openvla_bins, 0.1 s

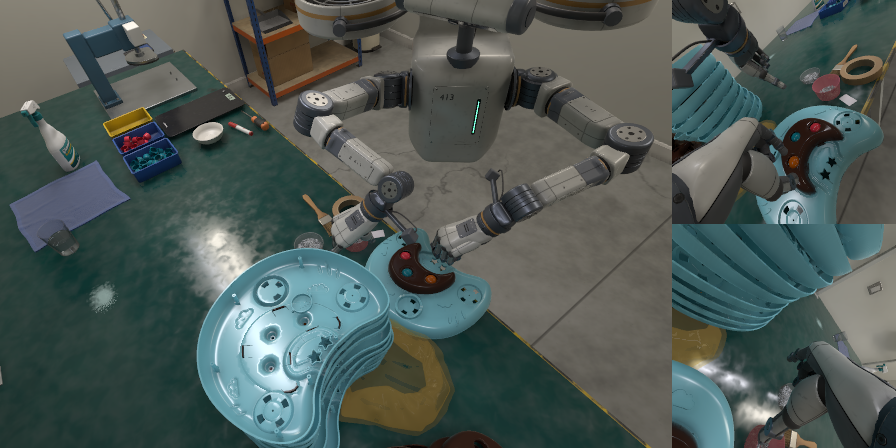R 34 61 960, 0 44 90, -91 37 -18, 72, tips 15 -12 123, 15 106 124, 6 43 74, -10 41 66, -22 39 60. L 265 70 942, 4 58 81, 100 -9 2, 17, tips 15 -25 125, 15 -69 125, 7 -44 74, -10 -40 66, -21 -39 59. Camera 904, -10 -66 -74

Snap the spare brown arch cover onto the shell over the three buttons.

128 128 128 128 128 128 191 128 128 128 128 128 128 128 128 128 128 128 128 128 128 128 132 127 126 128 128 128 44 128 128 128 128 128 128 128 128 128 128 128 128 128 128 128
